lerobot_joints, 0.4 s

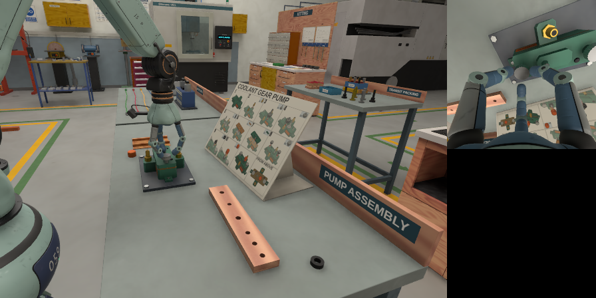R joints -30 16 119 -6 39 -8, 347 203 101, 0 0 -100, 74 68 0, 33, tips 0 -24 147, 21 12 147, -21 12 147. Torso joints 274. Base. Camera 263 -536 409, 32 87 -38, 94 -33 2
{"j1.pos": -29.6, "j2.pos": 15.9, "j3.pos": 118.7, "j4.pos": -6.5, "j5.pos": 38.7, "j6.pos": -8.2, "grip.pos": 23, "thumb_x.pos": 0.0, "thumb_y.pos": -24.2, "thumb_z.pos": 146.7, "index_x.pos": 21.3, "index_y.pos": 12.2, "index_z.pos": 146.6, "middle_x.pos": -21.1, "middle_y.pos": 12.2, "middle_z.pos": 146.6, "t1.pos": 273.6, "forward.pos": 0.0, "left.pos": 0.0, "turn_left.pos": 0.0}

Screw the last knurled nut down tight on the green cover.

{"j1.pos": -29.6, "j2.pos": 15.9, "j3.pos": 118.6, "j4.pos": -6.5, "j5.pos": 39.0, "j6.pos": -63.8, "grip.pos": 24, "thumb_x.pos": 0.0, "thumb_y.pos": -24.2, "thumb_z.pos": 146.7, "index_x.pos": 21.1, "index_y.pos": 12.1, "index_z.pos": 146.0, "middle_x.pos": -21.1, "middle_y.pos": 12.1, "middle_z.pos": 146.6, "t1.pos": 273.6, "forward.pos": 0.1, "left.pos": 0.1, "turn_left.pos": 0.0}
